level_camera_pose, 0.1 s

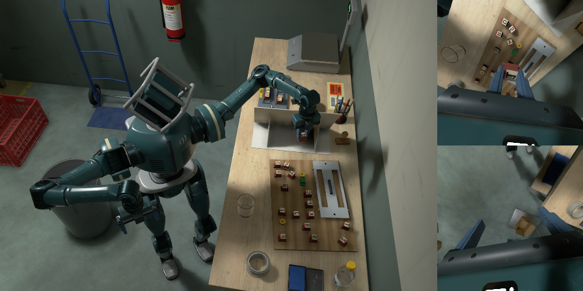R -314 1214 667, 0 100 0, 90 0 44, 110. L 332 1220 1090, 0 100 0, 97 0 26, 25. Base. Camera 1560, -2 76 65, 100 3 0
R422804417500600500590500544110 L583805522500600500597500526025 B500500500

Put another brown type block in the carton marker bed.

L583805522500600500597500526000 B499501504
